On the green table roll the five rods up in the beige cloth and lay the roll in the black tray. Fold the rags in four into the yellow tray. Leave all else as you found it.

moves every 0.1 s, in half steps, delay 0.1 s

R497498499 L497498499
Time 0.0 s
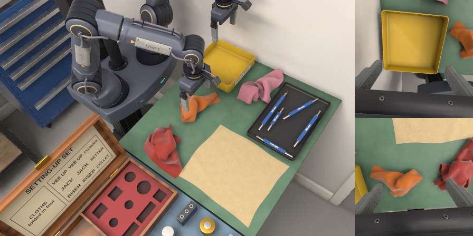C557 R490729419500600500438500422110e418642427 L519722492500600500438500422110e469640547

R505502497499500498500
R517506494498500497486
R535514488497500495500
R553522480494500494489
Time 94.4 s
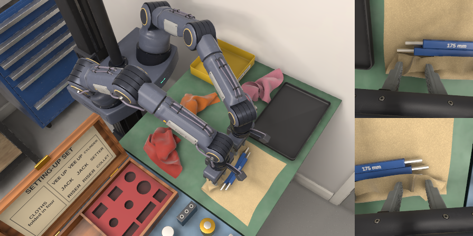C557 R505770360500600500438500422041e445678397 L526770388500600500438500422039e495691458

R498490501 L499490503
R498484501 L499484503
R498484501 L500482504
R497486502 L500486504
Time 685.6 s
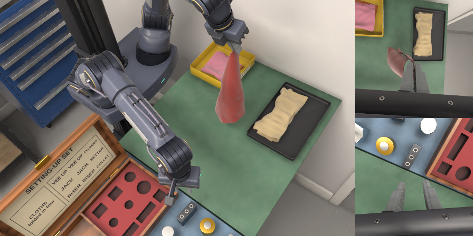C557 R477733336500600500401500514031e429662397 L524680424535593511573480434002e466646484

hold
hold
hold
hold
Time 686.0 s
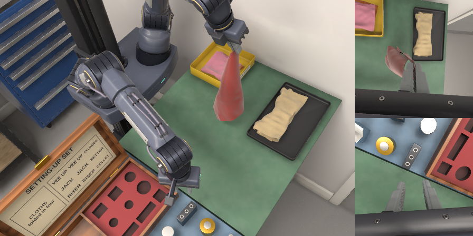C557 R477733336500600500401500514031e429662397 L524680424535593511573480434002e466646484

hold
hold
hold
hold
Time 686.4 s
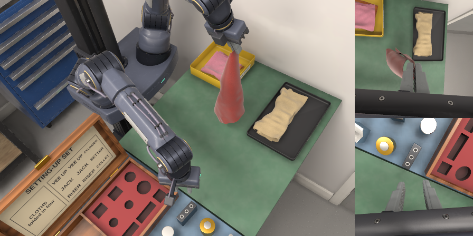C557 R477733336500600500401500514031e429662397 L524680424535593511573480434002e466646484

hold
hold
hold
hold
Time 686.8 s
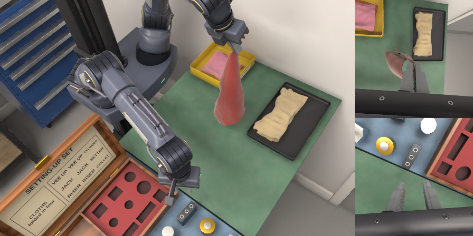C557 R477733336500600500401500514031e429662397 L524680424535593511573480434002e466646484

hold
hold
hold
hold
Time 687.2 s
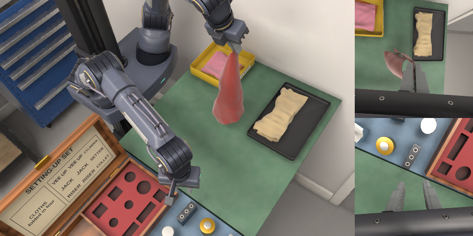C557 R477733336500600500401500514031e429662397 L524680424535593511573480434002e466646484

hold
hold
hold
hold
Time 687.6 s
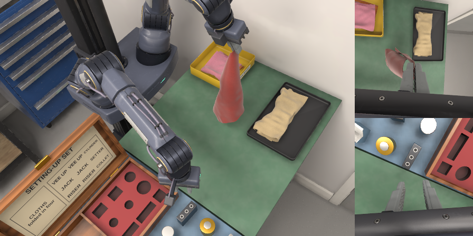C557 R477733336500600500401500514031e429662397 L524680424535593511573480434002e466646484

hold
hold
hold
hold
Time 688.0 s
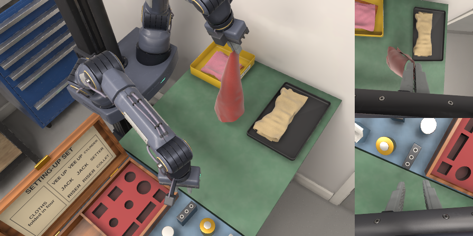C557 R477733336500600500401500514031e429662397 L524680424535593511573480434002e466646484

hold
hold
L499498503502506499500
L498498504502512499500
L496500505503520498500
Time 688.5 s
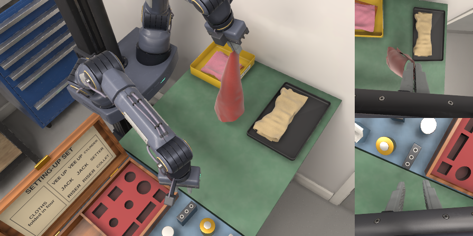C557 R477733336500600500401500514031e429662397 L524680424536593511571480433002e466646484

L496498505505526497500
L496498505507532496500
L495498503507534496500
L494498506508536498500
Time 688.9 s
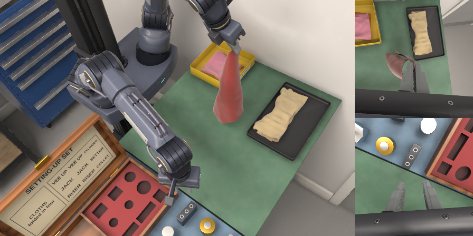C557 R477733336500600500401500514031e429662397 L523680424540591506554482418002e465643489

L494498506508534498500
L496498505507536496500
L495500503507534496500
L494500506508534498500
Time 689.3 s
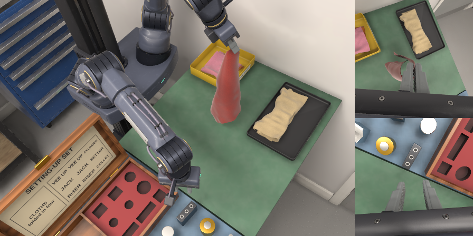C557 R477733336500600500401500514031e429662397 L522680425543590502534486407002e464642493

L494498506508534498500
L496498505505536497500
L496498505505536497500
L496498505503536498500
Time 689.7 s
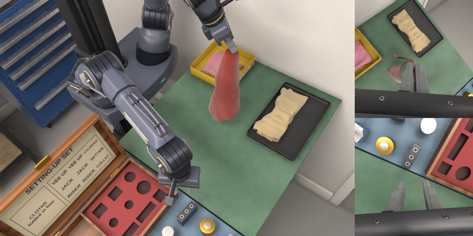C557 R477733336500600500401500514031e429662397 L522680425544590495510490401002e464640498

L493498504504536500500
R501496506502502499500 L494498506504536500500
R504494514507504496500 L496498505504534500500
R510490524514508492500 L496498505503536498500
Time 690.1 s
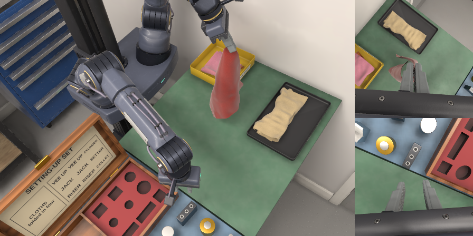C557 R477733337501600501401500515031e429663397 L521680425543590487485493401002e466638504

R513486534519510489500 L496500505503536498500
R518484541524514486500 L496500505503536498500
R520482544528516485500 L496498505504536500500
R520482544528516485500 L495498503504534500500
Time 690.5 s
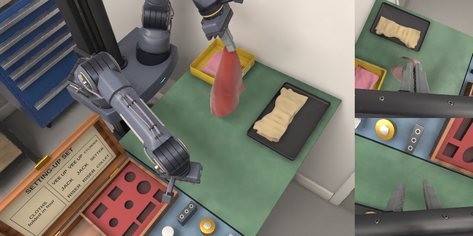C557 R481730343510598515403506524031e427662396 L520680426540589479460496408002e468637510

R521482546528514485500 L495498503503534498500
R521482546528514485500 L494498506503534498500
R522482548528516485500 L494498506502536499500
R521482546528516485500 L495500503500536500500
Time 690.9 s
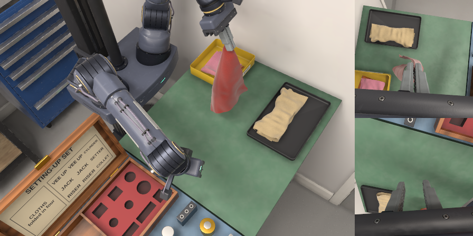C557 R486727353524591535408510537031e423662394 L519680426534590472437499423002e470637515

R519484547530516484493 L497498502499536498500
R520486549529514482500 L495498503499536498500
R522488548529514482500 L495498503497536499500
R521494550530512484500 L495498503497536499500
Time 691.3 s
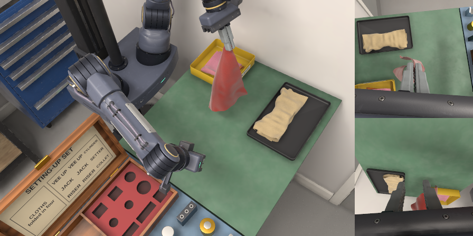C557 R490724361536580547413512547031e420660393 L519680426527589464421499439002e472637519

R520500553532510483500e494502494 L496500505497536499500
R520506556530506484500 L495500503499536498500
R520510556530506484500 L495498503499536498500
R520510556532506483500 L494498501499536498500
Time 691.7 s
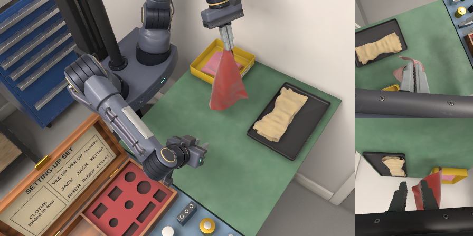C557 R495725373549561562418509556024e417660392 L518680427516589457407500464002e474638522

R519510554532506483500 L497498502498536501500
R521510558532506483500 L497500502498536501500
R521512555532504483500 L497500502498536501500
R521512555532504483500 L495498503499536498500
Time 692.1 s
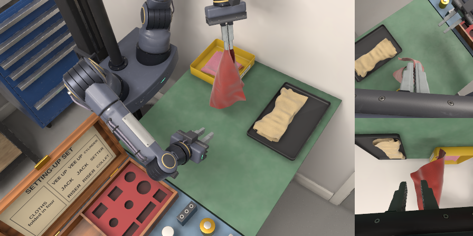C557 R499728384558540571421506561024e417663389 L517680427505588453401499488002e477639522

R520512556531506486500 L497498502500536500500
R518508552528506485500 L497498502500536500500
R514506543523504488500 L497498502500536500500
R508506528515502491500 L497500502500536500500
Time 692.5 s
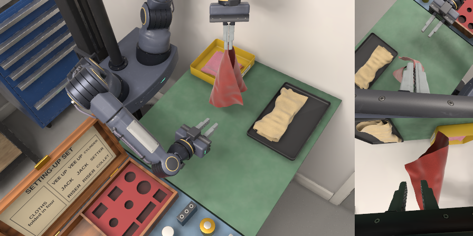C557 R503730393563521575423502564024e417666386 L517680427494588453401499511002e479640521

R504504519509502495500 L496500500500536500500
L496498500500534500500
R500498504502500499500 L497498502500530500500
L497500502500524500500
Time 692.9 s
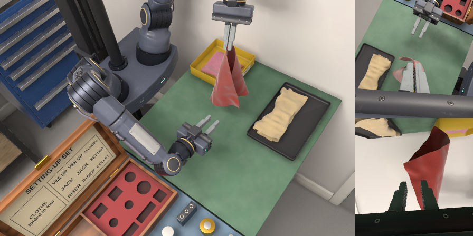C557 R504731396565514575424500565024e418669384 L516680426482588457407500537002e484642516

L497500502500516500500
hold
hold
hold
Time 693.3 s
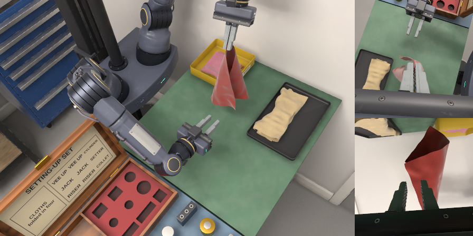C557 R504731396564514575424500565024e418669384 L516680426479588458410499544002e485642515

R498498501
L499500503500502500500
L498500501
hold
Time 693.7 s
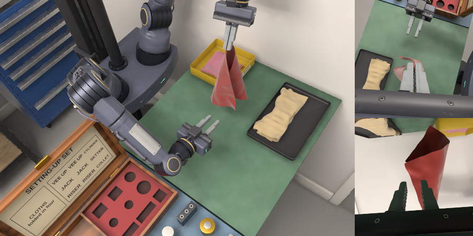C557 R504731396564514575424500565024e418669384 L516680426479588458410499545002e485643515

hold
hold
hold
hold
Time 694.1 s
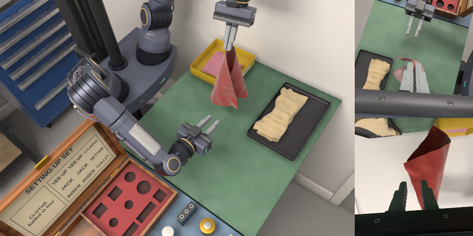C557 R504731396564514575424500565024e418669384 L516680426479588458410499545002e485643515

hold
hold
hold
hold
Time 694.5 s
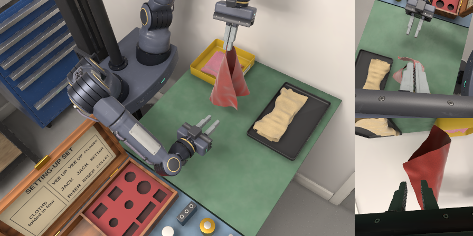C557 R504731396564514575424500565024e418669384 L516680426479588458410499545002e485643515

hold
hold
hold
hold
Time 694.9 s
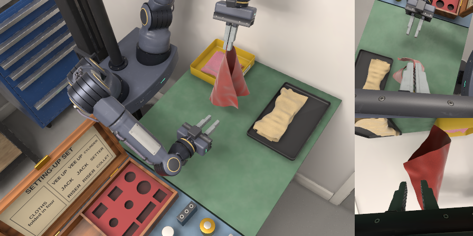C557 R504731396564514575424500565024e418669384 L516680426479588458410499545002e485643515

hold
hold
hold
hold
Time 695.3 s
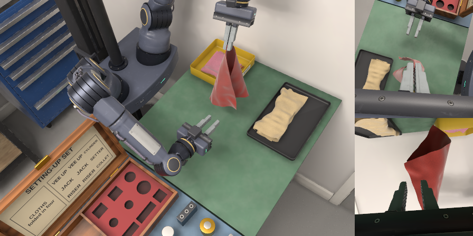C557 R504731396564514575424500565024e418669384 L516680426479588458410499545002e485643515

hold
hold
hold
hold
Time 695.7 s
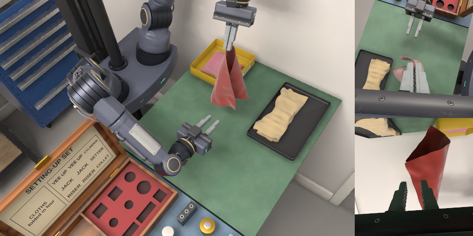C557 R504731396564514575424500565024e418669384 L516680426479588458410499545002e485643515

hold
hold
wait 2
L497498502497500502500
L495498499495502503500
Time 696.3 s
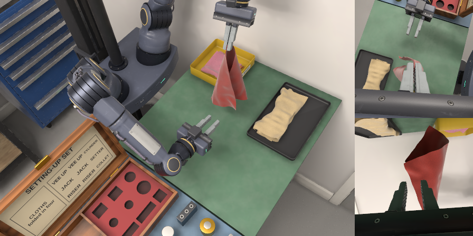C557 R504731396564514575424500565024e418669384 L516680426479588458410499545002e485643515

L492496498489504504500
L491496496485504507500
L490496495482506509500
L490498495483508510500
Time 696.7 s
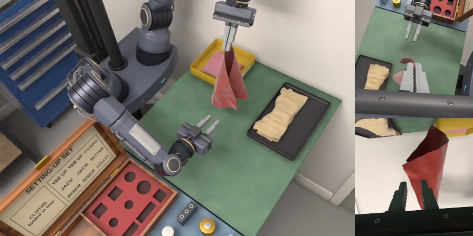C557 R504731396564514575424500565024e418669384 L515680425475585453411500546002e485642517

L489498493481508511500
L487498494481506511500
L488496496483506510500
L490496495484506508500
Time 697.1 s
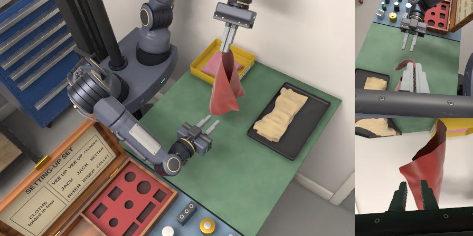C557 R504731396564514575424500565024e418669384 L513680424466576444414499551002e487643520

L493496497487504506500
L495498499491502505500
L496498500495502503500
hold
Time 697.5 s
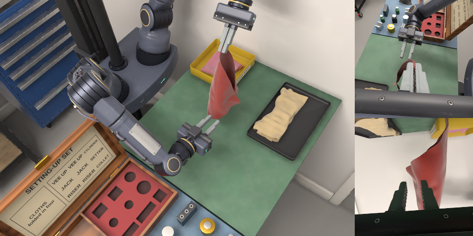C557 R504731396564514575424500565024e418669384 L512679423461569439415500553002e487643522

hold
hold
hold
hold
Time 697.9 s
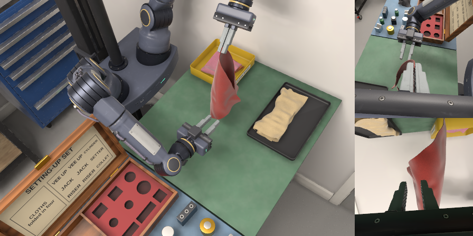C557 R504731396564514575424500565024e418669384 L511679422460568438416500554002e488643522

hold
hold
hold
hold
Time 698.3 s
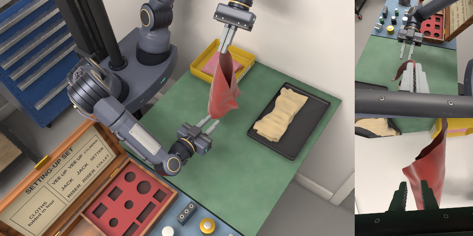C557 R504731396564514575424500565024e418669384 L511679422460568438416500554002e488643522

hold
hold
hold
hold
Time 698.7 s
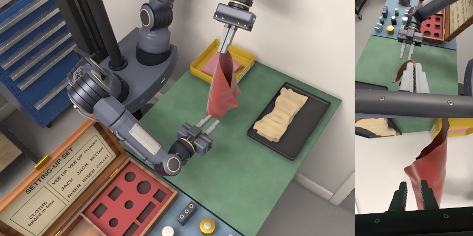C557 R504731396564514575424500565024e418669384 L511679422460568438416500554002e488643522

hold
hold
hold
hold
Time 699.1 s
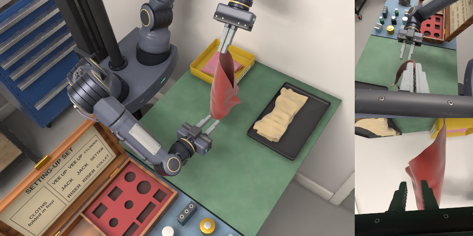C557 R504731396564514575424500565024e418669384 L511679422460568438416500554002e488643522

hold
hold
hold
hold
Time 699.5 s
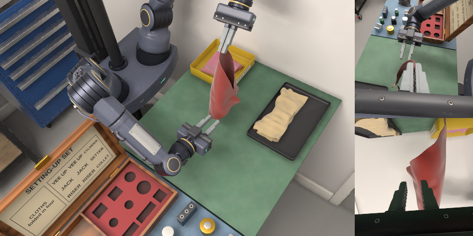C557 R504731396564514575424500565024e418669384 L511679422460568438416500554002e488643522

hold
hold
hold
hold
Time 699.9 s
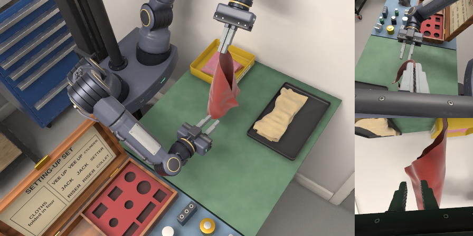C557 R504731396564514575424500565024e418669384 L511679422460568438416500554002e488643522

hold
hold
hold
hold
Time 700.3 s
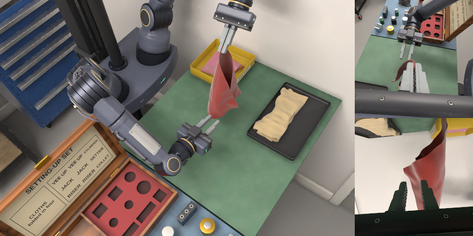C557 R504731396564514575424500565024e418669384 L511679422460568438416500554002e488643522

hold
hold
hold
hold
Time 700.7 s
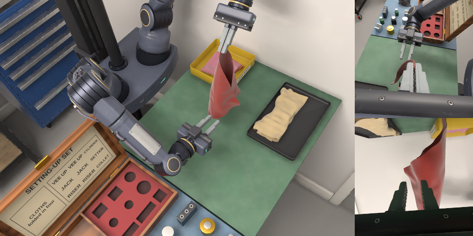C557 R504731396564514575424500565024e418669384 L511679422460568438416500554002e488643522

hold
hold
hold
hold
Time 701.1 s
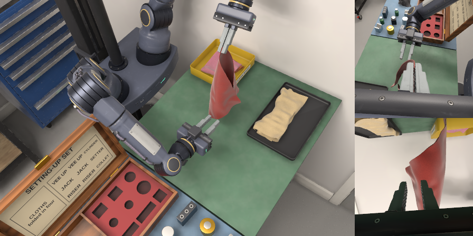C557 R504731396564514575424500565024e418669384 L511679422460568438416500554002e488643522

hold
hold
hold
hold
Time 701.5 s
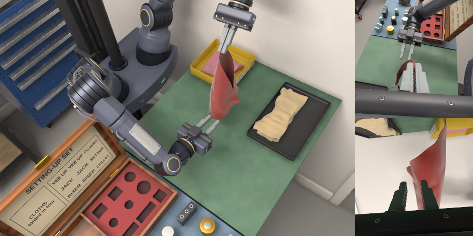C557 R504731396564514575424500565024e418669384 L511679422460568438416500554002e488643522

hold
hold
hold
hold
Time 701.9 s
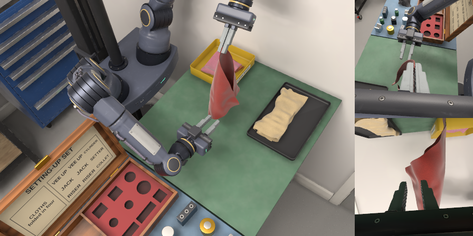C557 R504731396564514575424500565024e418669384 L511679422460568438416500554002e488643522

hold
hold
hold
hold
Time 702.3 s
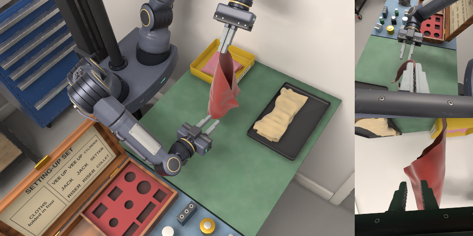C557 R504731396564514575424500565024e418669384 L511679422460568438416500554002e488643522

hold
hold
hold
R499494503500496500500 L497498502500504500500
